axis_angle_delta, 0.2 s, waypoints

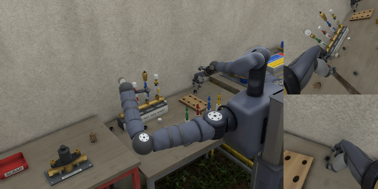R 766 -269 54, 3 31 -95, 100 -8 0, 21, tips 15 22 124, 15 72 125, 6 44 74, -10 40 66, -21 40 59. L 500 393 253, 0 0 -100, -87 50 0, 16, tips 15 -25 124, 15 -69 125, 6 -43 74, -10 -40 66, -21 -39 60. Base. Camera -756 1034 1173, 75 -42 -50, -53 -85 -8

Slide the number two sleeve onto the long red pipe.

right position: 0.7 0.1 -1.2; gripper: 2.1; thumb: 0.0 0.0 0.0; index: 0.0 0.0 0.0; middle: 0.0 0.0 0.0; ring: 0.0 0.0 0.0; little: 0.0 0.0 -0.1
left position: 0.0 0.0 0.0; gripper: 1.6; thumb: 0.0 0.0 0.0; index: 0.0 0.0 0.0; middle: 0.0 0.0 0.0; ring: 0.0 0.0 0.0; little: 0.0 0.0 0.0
base: 0.0 0.0 0.0
